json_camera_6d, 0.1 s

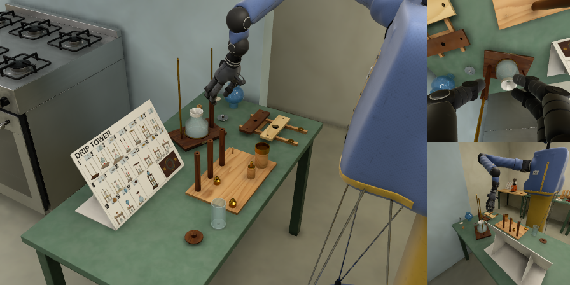R 24 -189 1858, -25 61 75, -75 36 -55, 51, tips 0 -37 176, 15 36 178, -15 36 178. Base. Camera 1136, 0 -82 -57
{"arm": {"position": [0.024, -0.189, 1.858], "rotation": [0.607, 0.703, -0.371, -0.754, 0.363, -0.547], "gripper": 0.051, "thumb": [0.000, -0.037, 0.176], "index": [0.015, 0.036, 0.178], "middle": [-0.015, 0.036, 0.178]}, "base": [0.000, 0.000, 0.000]}

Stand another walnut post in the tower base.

{"arm": {"position": [0.027, -0.151, 1.817], "rotation": [0.697, 0.575, -0.429, -0.698, 0.406, -0.590], "gripper": 0.050, "thumb": [0.000, -0.036, 0.176], "index": [0.015, 0.036, 0.178], "middle": [-0.015, 0.036, 0.178]}, "base": [0.000, 0.000, 0.000]}
